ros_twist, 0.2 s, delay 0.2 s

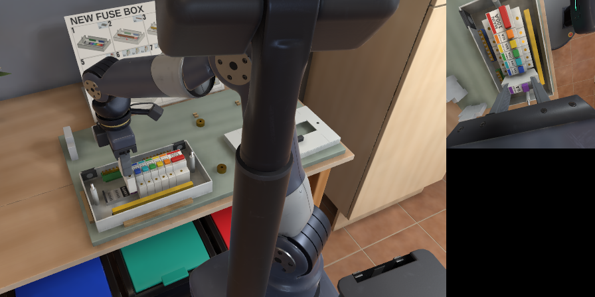R 387 248 128, 0 0 -100, -100 -9 0, 44. Camera -290 292 806, 66 -28 -70, -36 -93 3

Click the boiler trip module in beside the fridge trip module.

twist: {linear: {x: -0.001, y: -0.002, z: -0.005}, angular: {x: 0.00, y: 0.00, z: 0.00}}
gripper: {position: 0.035}
